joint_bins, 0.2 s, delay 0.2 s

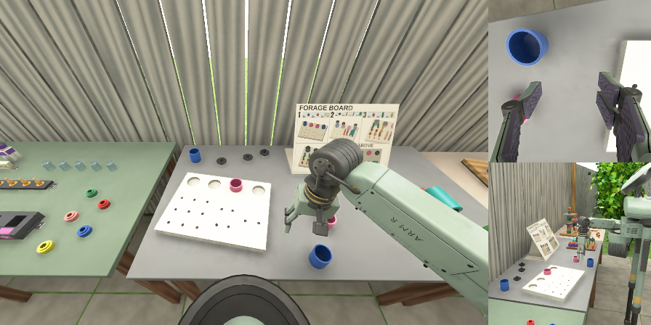R joints 105 96 -70 140 -70 98 -133, 469 -164 103, 1 0 -100, 18 98 0, 70. Torso joints 618. Base. Head 0 42. Camera 239 0 554, 74 0 -67, 0 -100 0

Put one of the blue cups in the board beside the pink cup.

143 120 126 130 121 133 114 149 126 128 128 128 128 128
